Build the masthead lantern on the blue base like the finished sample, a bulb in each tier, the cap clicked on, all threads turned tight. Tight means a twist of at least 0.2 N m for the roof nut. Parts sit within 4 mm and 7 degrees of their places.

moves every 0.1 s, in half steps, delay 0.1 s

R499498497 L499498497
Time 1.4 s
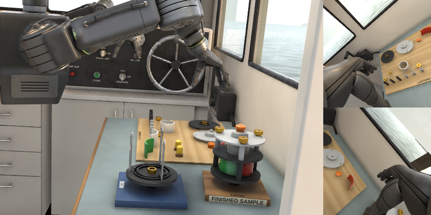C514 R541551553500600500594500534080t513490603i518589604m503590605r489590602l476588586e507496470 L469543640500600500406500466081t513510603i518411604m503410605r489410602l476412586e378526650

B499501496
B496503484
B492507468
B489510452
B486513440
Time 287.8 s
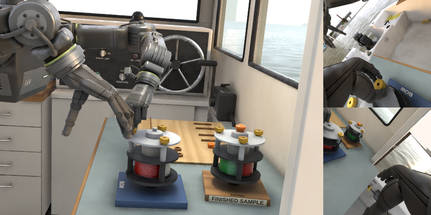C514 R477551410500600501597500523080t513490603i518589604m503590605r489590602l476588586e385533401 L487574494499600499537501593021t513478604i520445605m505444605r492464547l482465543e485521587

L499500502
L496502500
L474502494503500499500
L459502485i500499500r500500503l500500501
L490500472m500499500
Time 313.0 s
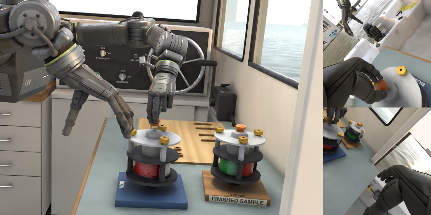C514 R477551410500600500597500523080t513490603i518589604m503590605r489590602l476588586e385533401 L501566494500600500520500598022t512480604i520446606m505446605r491464547l482465543e484517586

L499500502
L499508502
L501516503
L501520503
L499520502t502487497
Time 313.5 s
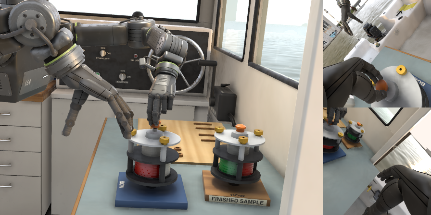C514 R477551410500600501597500523080t513490603i518589604m503590605r489590602l476588586e385533401 L502568494500600500520500598022t511480605i520446606m505445605r491464547l482465543e484518586

L498516504
hold
hold
hold
L499502502t501491498i500506498m500502500
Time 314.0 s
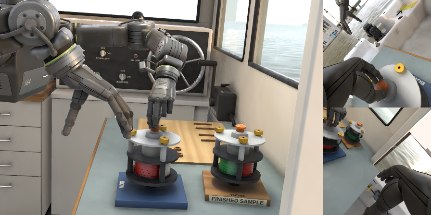C514 R477551410500600501597500523080t513490603i518589604m503590605r489590602l476588586e385533401 L501569494500600500520500598021t512480605i520446606m505446604r491464547l482465543e484519586

L499496502t500497499i500502499m500501500
L499484502t500501500i500499500m500499500
L499472502t500501500i499498500m500498500
L499472502t500501500i499498500m500498500e499486497
Lt500502500i499497500m500497500e499488497
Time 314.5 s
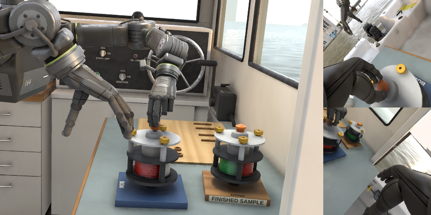C514 R477551410500600501597500523080t513490603i518589604m503590605r489590602l476588586e385533401 L502567494500600500520500598024t512482605i520444606m505445604r491464547l482465543e484518586

L497488503t500505500i500493500m500494500r500500501l500500501
Lt500503500r500501504l501502502
Lt501501500m500496501r500501503l500501504
Lr500501505l500501503
Lt501499500r500501504
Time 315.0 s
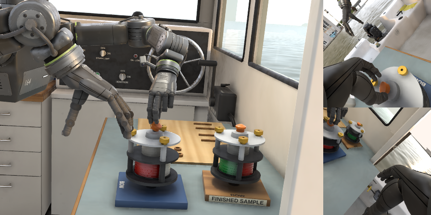C514 R477551410500600501597500523080t513490603i518589604m503590605r489590602l476588586e385533401 L502566494500600500520500598034t512485605i520437606m505439605r492465550l482467545e484516586

Li500500499m500499500r500501504l500500503
L498500504t500499500
hold
Lr500500501l500500501
hold
Ll501500501
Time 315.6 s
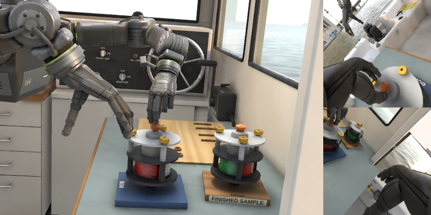C514 R477551410500600501597500523080t513490603i518589604m503590605r489590602l476588586e385533401 L502566494500600500520500598033t513484605i520437605m505438605r492466555l482467549e484517586

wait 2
Lt504498500i500497501
Lt523488498i501482500m500489502r500500504l500500501
Lt540470488i502464493m500468501r499492529l499500514
Lt541453474i502450479m499449492r495457545l494484533
Lt520445463m499449482r494421528l485449532
L497498503t498455467i500480486m499469484r495419499l484432509
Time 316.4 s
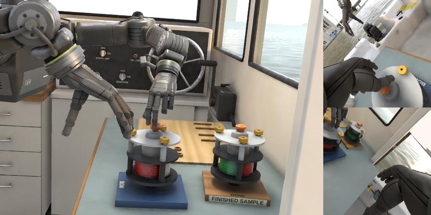C514 R477551410500600501597500523080t513490603i518589604m503590605r489590602l476588586e385533401 L502566494500600500520500598041t558450590i522395595m505398604r490448595l481462573e484517586

Li500493494r497448481l486447492
Lt494491492i499501501m499498498
Lt496504503i495516513m499514509r500503502l498496497
Lt493517510i492543522m499559511r502541518l502514509
Lt484529511i493567517m501582484r505577502l510550509
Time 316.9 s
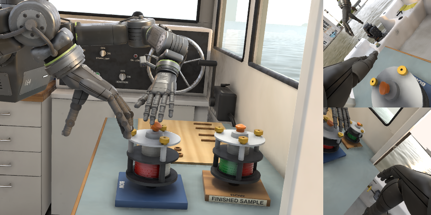C514 R477551410500600501597500523080t513490603i518589604m503590605r489590602l476588586e385533401 L502566494500600500520500598017t550418566i519391593m503385597r485383587l464401575e484516586

Lt474538502i497557508m502567465r506577470l516564484
Lt475532495i500536499m502532460r504548459l513550467
Li501516497l509521466
Lt493509497i501509498m500501493r501502490
Lt496504498i500504499m500500498r500501495l501500495
